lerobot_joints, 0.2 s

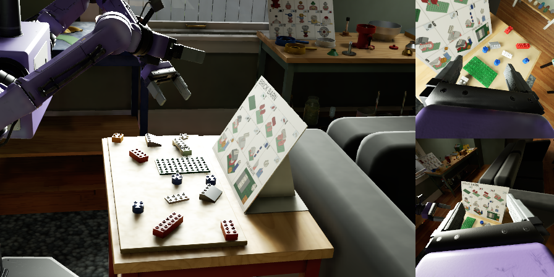R joints 150 87 64 117 95 54 -16, 522 -282 464, 78 54 -31, 57 -82 3, 94. L joints 137 46 41 125 67 14 45, 514 55 224, 52 -64 -57, -76 -65 5, 94. Torso joints 655. Base. Camera 444 -1608 837, 10 91 -41, 99 -8 7
{"right_j1.pos": 149.8, "right_j2.pos": 86.9, "right_j3.pos": 63.6, "right_j4.pos": 117.0, "right_j5.pos": 95.2, "right_j6.pos": 53.8, "right_j7.pos": -16.1, "right_grip.pos": 100, "left_j1.pos": 137.4, "left_j2.pos": 45.9, "left_j3.pos": 40.7, "left_j4.pos": 125.3, "left_j5.pos": 67.3, "left_j6.pos": 14.1, "left_j7.pos": 44.6, "left_grip.pos": 100, "t1.pos": 655.2, "forward.pos": 0.0, "left.pos": 0.0, "turn_left.pos": 0.0}

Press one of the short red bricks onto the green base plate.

{"right_j1.pos": 149.8, "right_j2.pos": 86.9, "right_j3.pos": 63.6, "right_j4.pos": 117.0, "right_j5.pos": 95.3, "right_j6.pos": 53.8, "right_j7.pos": -16.2, "right_grip.pos": 100, "left_j1.pos": 136.2, "left_j2.pos": 35.2, "left_j3.pos": 42.5, "left_j4.pos": 127.3, "left_j5.pos": 82.9, "left_j6.pos": 31.9, "left_j7.pos": 26.3, "left_grip.pos": 100, "t1.pos": 655.6, "forward.pos": -0.1, "left.pos": 0.0, "turn_left.pos": 0.0}
